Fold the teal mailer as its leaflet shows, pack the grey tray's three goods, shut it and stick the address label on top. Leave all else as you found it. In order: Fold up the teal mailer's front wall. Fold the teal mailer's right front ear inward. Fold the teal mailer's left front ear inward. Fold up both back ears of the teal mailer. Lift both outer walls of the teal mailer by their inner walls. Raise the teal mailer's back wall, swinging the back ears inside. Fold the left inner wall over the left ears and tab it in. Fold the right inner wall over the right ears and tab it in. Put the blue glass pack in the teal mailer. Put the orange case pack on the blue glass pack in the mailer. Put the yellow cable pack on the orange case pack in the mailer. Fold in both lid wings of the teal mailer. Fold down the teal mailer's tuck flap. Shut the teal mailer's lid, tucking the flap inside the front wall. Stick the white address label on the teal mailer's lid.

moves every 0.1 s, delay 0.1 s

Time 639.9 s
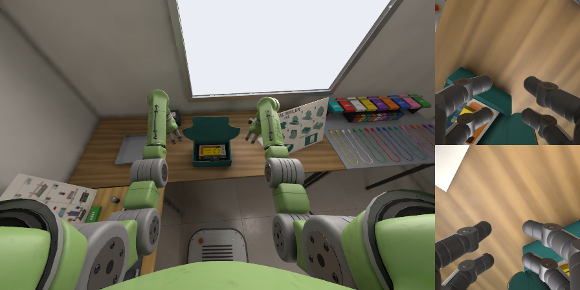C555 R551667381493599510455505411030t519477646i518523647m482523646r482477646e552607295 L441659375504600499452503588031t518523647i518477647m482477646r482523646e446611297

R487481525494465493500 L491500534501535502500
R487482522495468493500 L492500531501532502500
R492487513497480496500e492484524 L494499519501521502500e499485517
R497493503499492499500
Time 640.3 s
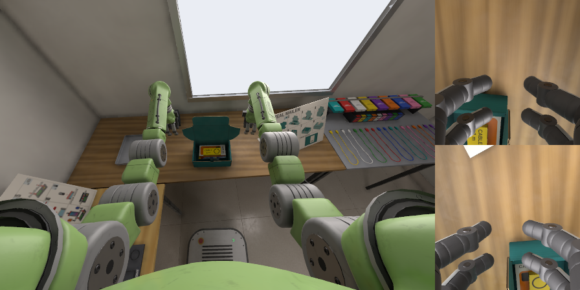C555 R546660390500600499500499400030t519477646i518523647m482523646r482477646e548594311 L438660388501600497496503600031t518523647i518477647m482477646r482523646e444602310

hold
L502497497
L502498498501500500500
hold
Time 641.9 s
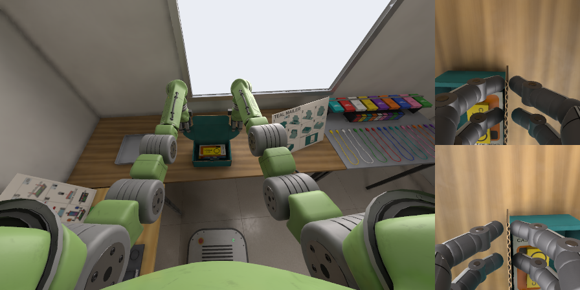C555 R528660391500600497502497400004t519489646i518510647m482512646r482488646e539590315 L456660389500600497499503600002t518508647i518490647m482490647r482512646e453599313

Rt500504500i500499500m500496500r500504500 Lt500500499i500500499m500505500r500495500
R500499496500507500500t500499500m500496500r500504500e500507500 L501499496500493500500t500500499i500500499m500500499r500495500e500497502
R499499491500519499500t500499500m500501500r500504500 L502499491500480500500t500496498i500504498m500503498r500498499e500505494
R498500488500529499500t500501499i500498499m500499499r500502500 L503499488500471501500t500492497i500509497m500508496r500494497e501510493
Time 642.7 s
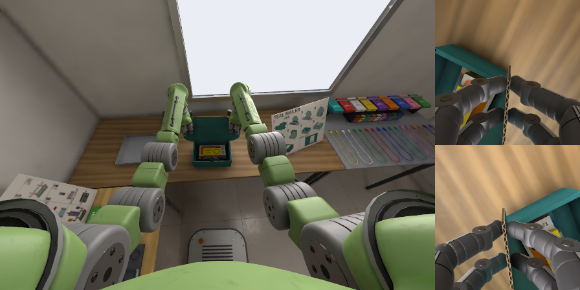C555 R527661386501600497452498412000t519491647i518506646m482509647r482493646e538595311 L457661384500600497449502586000t519508647i518493646m482491647r482507646e454605309

R492499490500533500500 L509499490500466501500
R491499491500533499500r500504498e496500496 L509499492500467500500e502499498
R490499492500533499500e496505497 L510499493500467500500
R490499493500533499500 L511499494500467501500
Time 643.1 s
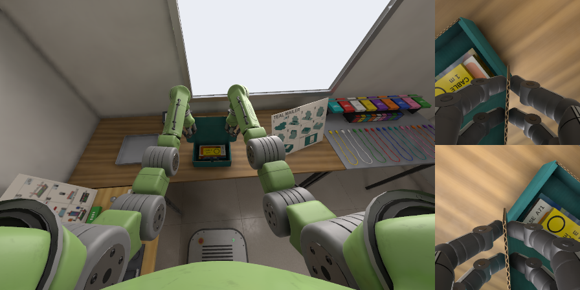C555 R524661382501600497417499444000t519491647i518506646m482508646r482492646e537596308 L460661381500600497416502553000t519507647i518493647m482492647r482507646e455605306

R489499494500533500500 L511499495500466501500
R489499495500533500500m500495498r500506498 L511499496500466501500
R489499496500533499500e495501502 L511499497500467501500
R491501493504526500500e497515491 L509501494504474500500
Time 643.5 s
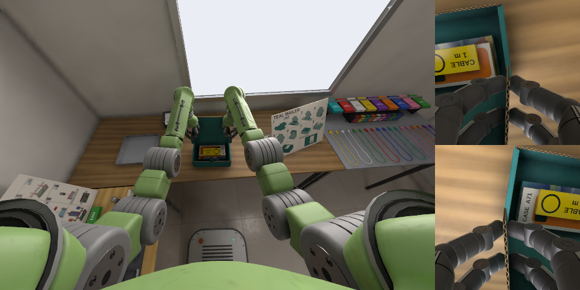C555 R519661381500600497401500487000t519491647i518506646m482507646r482492646e536597306 L465661379500600497400500509000t519507647i518493647m482493647r482508646e457604304

R495505486512515501500 L505505486512485499500
R498508479518506501500 L502508478518494500500
R500511475521501501500 L501511474521499500500
R501513476522500500500 L501513476522500501500
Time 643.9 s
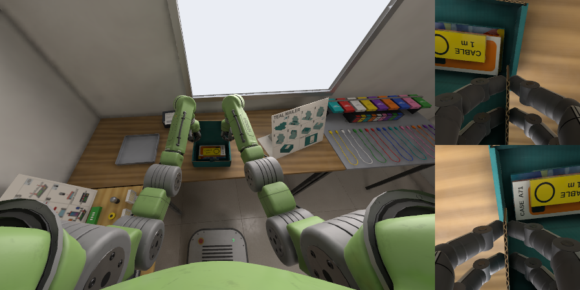C555 R517663376500599515400499507000t519491647i518506646m482507646r482492646e536607294 L467663374500599515401501489000t519507647i518492647m482493647r482508646e457613292

R501515478522500500500 L501515479522500501500
R501517480522500500500 L501516480522500501500
R501518481522499501500 L500517481522500501500
R501520482522499500500 L500519482522500501500
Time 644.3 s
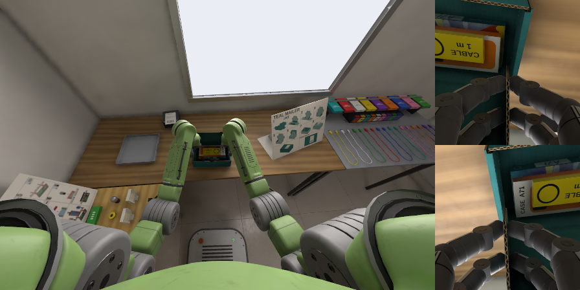C555 R517668369499590544400496507000t519491647i518506646m482507646r482492646e541623271 L467669367499590544401504490000t519507647i518492647m482493647r482508646e455628269

R501521484523500500500 L500520484523500501500
R501519486520500500500 L500517486520501501500
R501511492512499500500 L500510492
L500503498504500500500i500508497m500506498
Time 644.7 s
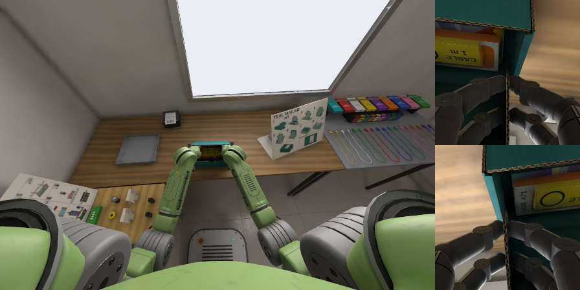C555 R518675364499574567400494505000t519491647i518506646m482508647r482493646e546632252 L467675362498574567401506491000t519507647i518492647m482493647r482508646e452637247

hold
L501500500
R500501499
Rt500503499i500497499m500497499r500503499
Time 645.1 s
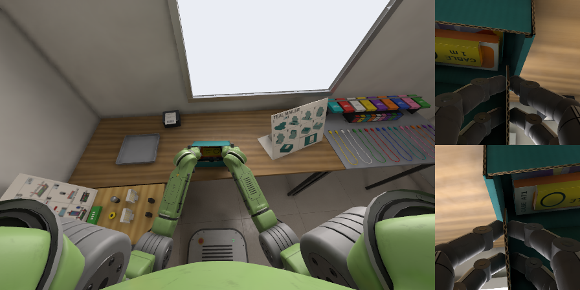C555 R518675364499573568400494504000t519491647i518506646m482508647r482493646e547633249 L467676362498573568401506491000t519507647i518493647m482493647r482508646e451638245

Rt500501500i500499500m500499500r500501500
R500500499t500499500i500501500m500501500r500499500
Rt500499500i500502500m500502500r500498500
Rt500498500i500503500m500502500r500498500
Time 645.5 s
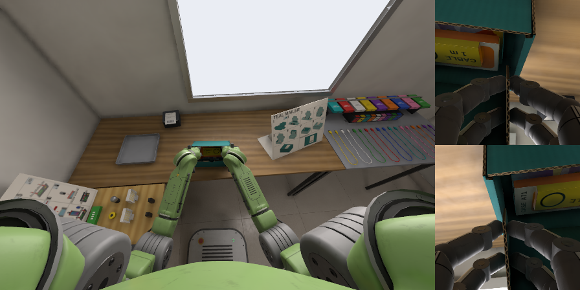C555 R518675363499573568400494504002t519489647i518507646m482509647r482491647e547633249 L467676362498573568401506491000t519507647i518492647m482493647r482508646e451638245

Rt500498500i500503500m500503500r500497500
Rt500493499i500509500m500508500r500493500
Rt500489498i500512500m500510500r500490500
Rt500490498
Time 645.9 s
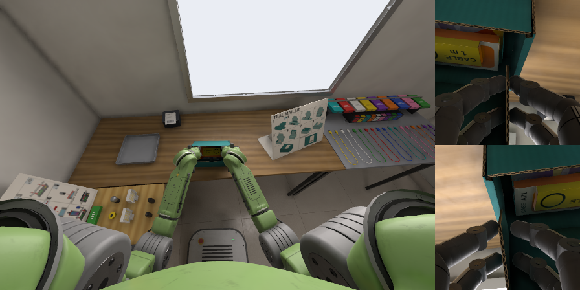C555 R518676363499573568400494504010t519485647i518511646m482512647r482488647e547633249 L467676362498573568401506491000t519507647i518493647m482493647r482508646e451637245

Rt500497500m500505500
hold
Rt500502501r500499500
hold
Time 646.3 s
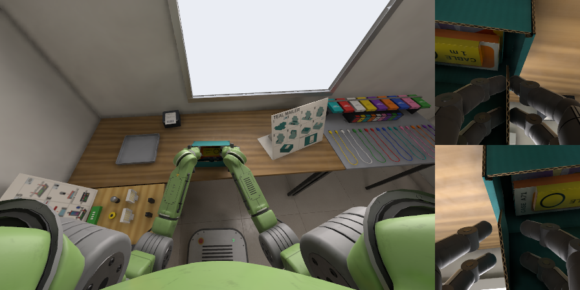C555 R518676363499573568400494504027t519478647i518521646m482521647r482480647e547633249 L467676362498573568401506491000t519507647i518493647m482493647r482508646e451637245

R501499499
R501495495
R501489485
R500483475499501502500
R499478469496503508500
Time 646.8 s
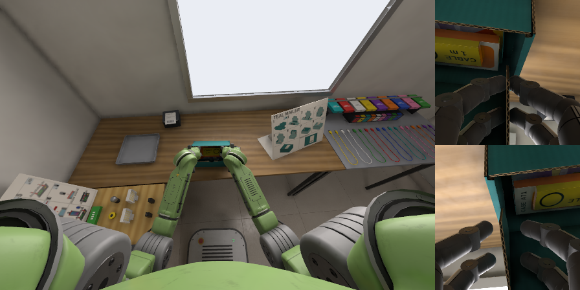C555 R518674361499573568400494504026t519479647i518521646m482521647r482479647e548632247 L467676362498573568401506491000t519507647i518493647m482493647r482508646e451637244

R498475471493507515500
R496475478490510523500
R495477485487512527500
R495478488486513530500
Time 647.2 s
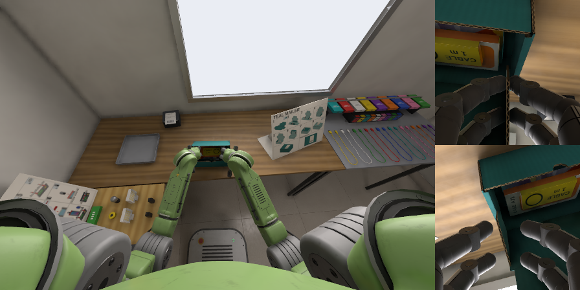C555 R516664350490577563404476514026t519479647i518521646m482521647r482479647e551629240 L467676362498573568401506491000t519507647i518493647m482493647r482508646e451638245

R494478489486514530500
R494478489486514530500
R493479490486513530500
R492481493486513530500
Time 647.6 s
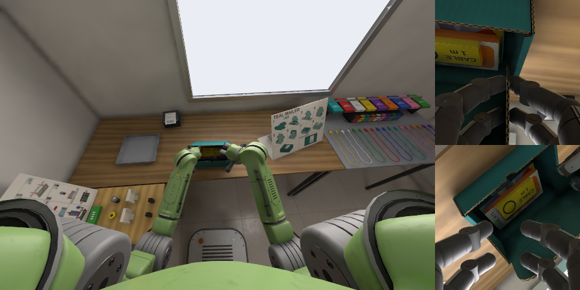C555 R513656345468579552426445538026t519479647i518521646m482521647r482479647e550625240 L467676362498573568401506491000t519507647i518493647m482493647r482508646e451637245

R488482498487513530500
R483484503487513529500
R479487507487512529500
R476488511487512529500
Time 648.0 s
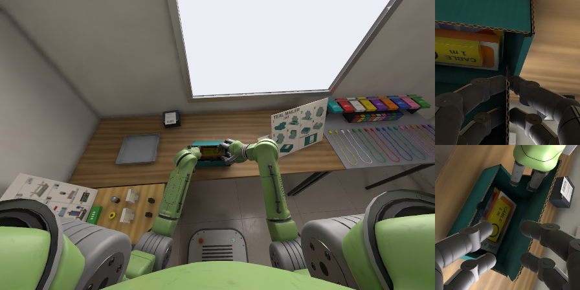C555 R508648344445570546463430561026t519479647i518521646m482521647r482479647e550622241 L467676362498573568401506491000t519507647i518493647m482493647r482508646e451637245

R477495515489511525500
R481507519493508517500
R486518521497504509500
R489524521
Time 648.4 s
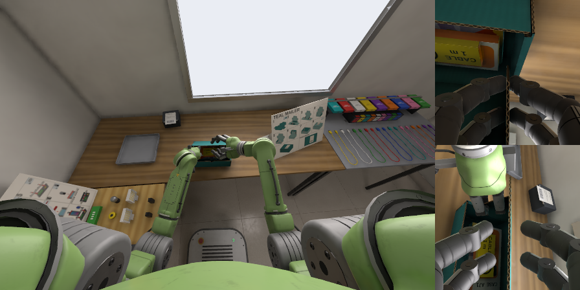C555 R499645349431556545495433574026t519479647i518521646m482521647r482479647e549623246 L467676362498573568401506491000t519507647i518493647m482493647r482508646e451637245

R492520517
R496511508
hold
hold
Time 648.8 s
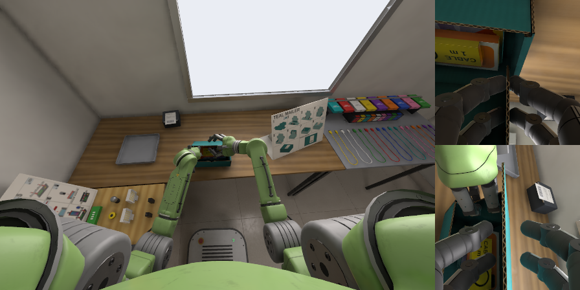C555 R495654357429553546500435576026t519479647i518521646m482521647r482479647e548625252 L467676362498573568401506491000t519507647i518493647m482493647r482508646e451637245

hold
R500500500500500500500
Rt500503500i500498500m500497500r500502500 Lt500495498i500507497m500504498r500496499
Rt500506500i500495500m500494500r500505500 Lt500498499i500503499m500502499r500498499
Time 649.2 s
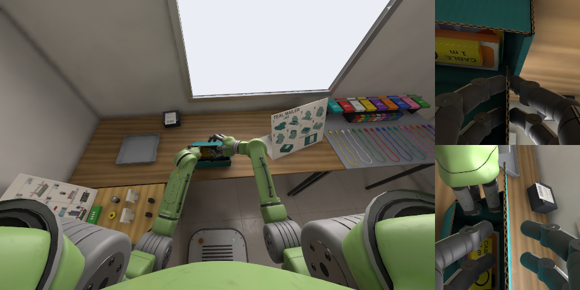C555 R495654357429553546499434575026t519479647i518521646m482521647r482479647e548626252 L467676362498573568401506491000t519507647i518493647m482493647r482508646e451637245

Rr500505500 L500499499t500501500i500499500m500499500r500501500
Rt500506500i500495500m500494500r500505500 Lt500501500m500499500r500501500
Rt500506500i500495500m500494500r500505500 Lt500501500i500498500m500498500r500502500
Rt500506500i500495500m500494500r500505500 Lt500502500i500497500m500498500r500502500
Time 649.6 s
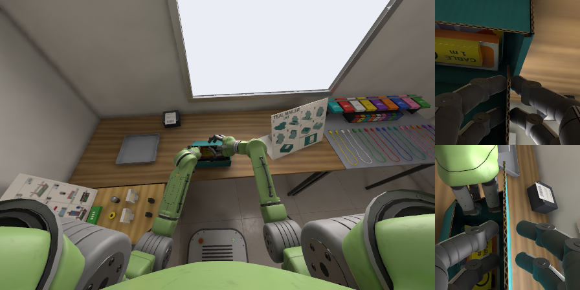C555 R495654357429553546499434575015t519485647i518516646m482515647r482484647e548626252 L467676362498573568401506491002t519509648i518492647m482492647r482510647e451637245

Rt500506500i500495500m500500499r500505500 Lt500505499i500495500m500495500r500505500
Rt500506500i500495500m500501499r500505500 Lt500511499i500490500m500490500r500510500
Rt500505500i500498500r500505500 Lt500516498i500486500m500486500r500515500
Ri500500499r500506500 Lt500520497i500483500m500484499r500517500
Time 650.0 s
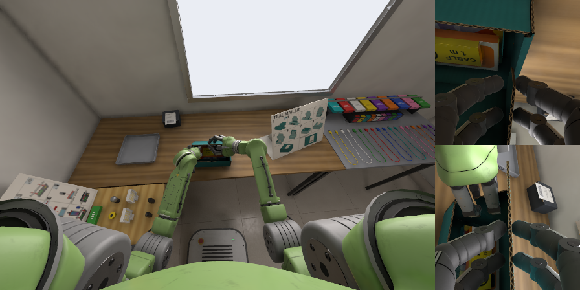C555 R495654357429553546499434575002t519493647i518511647m482513647r482490647e548626252 L467676362498573568401506491014t518516648i518486647m482487647r482515647e451637245

Rt500508496i500486494m500487495r500512494 Lt500516499i500482500m500482500r500518500
Rt500518489i500472484m500473486r500524484 Lt500513501i500482500m500482500r500519500
Rt500526482i500461474m500463476r500532475 Lt500513501i500482500m500482500r500519500
Ri500463475m500465477r500531477 Lt500511501i500486500m500486500
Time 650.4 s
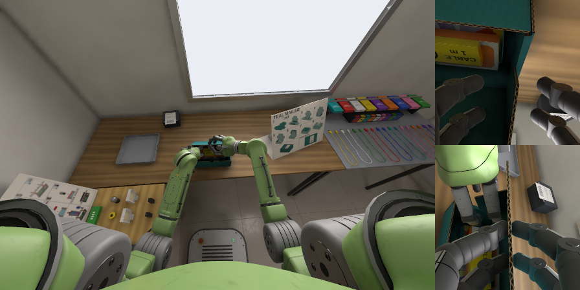C555 R495654357429553546499434575000t519496646i518510646m482511645r482497645e548626252 L467676362498573568401506491056t518538646i518466647m482466647r482536647e451637245

Rt500524484m500466479r500530479 Lr500506500
hold
hold
L500496495
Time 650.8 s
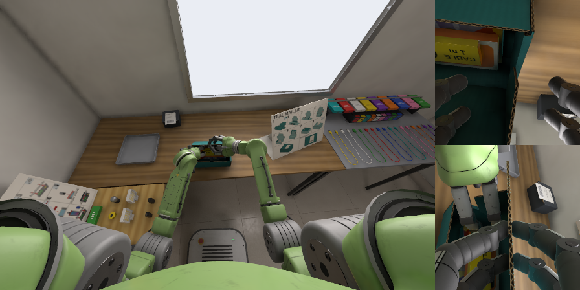C555 R495654357429553546499434575000t519497646i518509646m482510645r482497644e548626252 L467676362498573568401506491080t518548647i518452647m482453647r482548647e451637244

L500492491
L499487484
L497484479
L487483478
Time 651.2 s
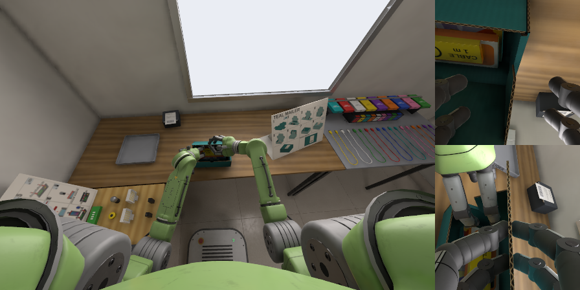C555 R495654357429553546499434575000t519497646i518509646m482510645r482497644e548626252 L467672358498573568401506491080t518548647i518452647m482453647r482548647e451637242

L475485480
L464488485
R501500499501500500500 L459490491499499499500
R501502497510500500500 L471492500493491495500
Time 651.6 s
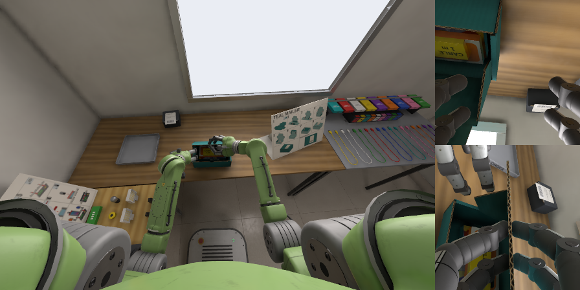C555 R495654357429553546499434575000t519497646i518509646m482510645r482497644e548626252 L456666351499573568401506491080t518548647i518452647m482453647r482548647e450635234

R501504495520499500500 L488493508486482490500
R501507493527499501500 L499493513482477488500
R501507494529500501500 L502493513481475487500
R501508494529500501500 L501493512480475487500
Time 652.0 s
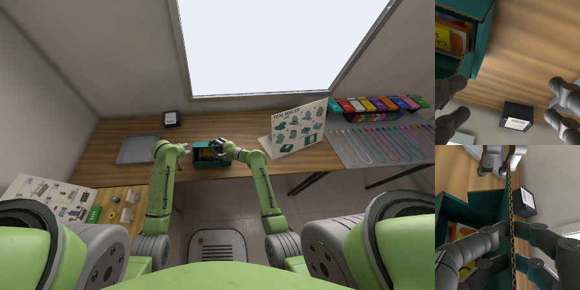C555 R495656356428538558499416554000t519498645i518510646m482508645r482496645e549630245 L450664354495585552408516465080t518548647i518452647m482453647r482548647e451633245

R500508495529500501500 L500492511480475487500
R500510496529500500500 L500492512480475487500
R500511498530500500500 L500494512481476486500
R500511499530500500500 L500495511481476486500
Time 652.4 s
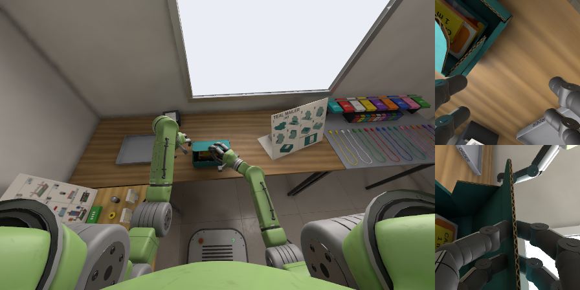C555 R495659355428512568500402518000t519498645i518511646m482507645r482495645e550637237 L451662358499597525429516431080t518548647i518452647m482453647r482548647e451623266

R500511500530500500500 L501496510481475486500
R500511502530500500500t499521486m500470480 L502496510481475487500
R500511503530500500500 L504497509481475486500
R500510505530501500500 L505498508481476486500
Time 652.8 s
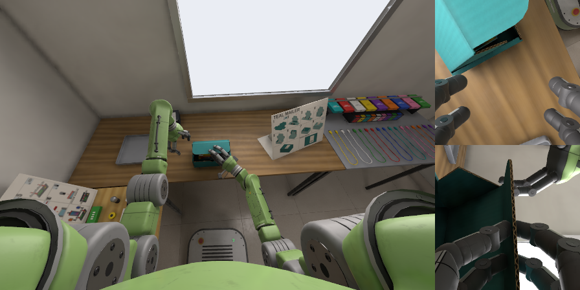C555 R495663355428484567502402478000t519498645i518511646m482507645r482495645e550644240 L452660362513599500460505408080t518548647i518452647m482453647r482548647e448610284

R501509505528501500500 L505499508481476486500
R501505504519501499500e496500529 L505499507481476486500e486481534
R501501501509501499500e498500515 L507499507482476487500e486492530
L523499504487484491500e499500520
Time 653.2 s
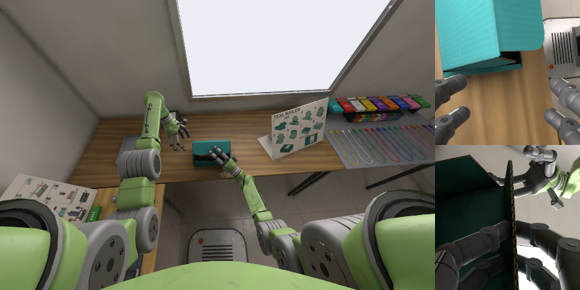C555 R495666356429464560501413450000t519498645i518510646m482507645r482495645e548645254 L455659365536591481493483402080t518548647i518452647m482453647r482548647e443598298

L542499501493493496500e514502510
L555501499497499500500e523503505
Re500500501 L555501500e524504505
Re500498502 L536501500499500500500e516505504
